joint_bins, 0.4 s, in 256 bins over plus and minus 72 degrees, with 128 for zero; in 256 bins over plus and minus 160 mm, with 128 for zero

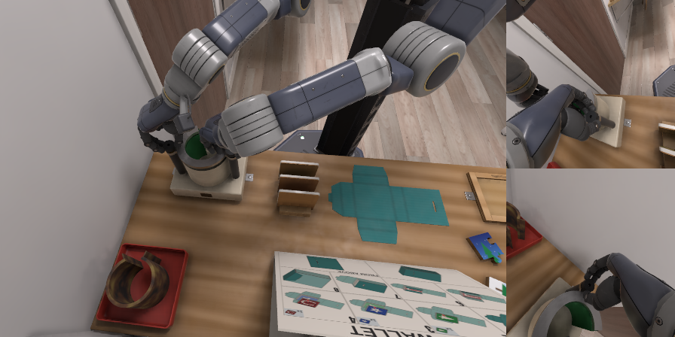R joints -27 37 16 54 -41 -70 61, 616 -124 167, 0 0 -100, 75 -66 0, 20, tips 12 29 124, 24 63 125, 6 65 125, -10 41 56, -22 41 51. L joints -9 43 -11 45 45 -85 -87, 520 -11 167, -1 0 -100, 19 98 0, 19, tips 18 -31 124, 21 -65 125, 4 -65 125, -13 -60 122, -28 -61 109. Torso joints 743. Base. Camera 706 260 640, -34 -37 -86, -72 70 -2

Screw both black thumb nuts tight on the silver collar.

128 129 128 126 127 126 132 12 129 128 128 128 128 128 128 128 127 128 130 127 127 129 128 128 129 127 126 129 127 124 11 127 128 127 128 128 129 128 129 128 128 128 128 128 128 128 128 128 128 128
